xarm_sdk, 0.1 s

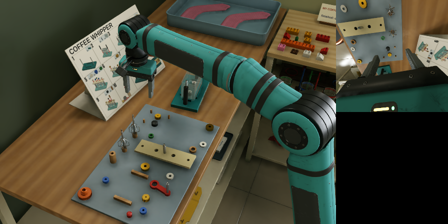R 647 -445 193, 0 0 -100, 98 -22 0, 73. Camera 458 527 980, 7 -74 -67, -100 -10 1
arm.set_servo_cartesian([647.4, -444.8, 193.0, 179.9, 0.2, 77.2])
arm.set_gripper_position(561)

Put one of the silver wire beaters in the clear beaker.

arm.set_servo_cartesian([665.5, -418.5, 168.0, 179.8, -0.1, 77.3])
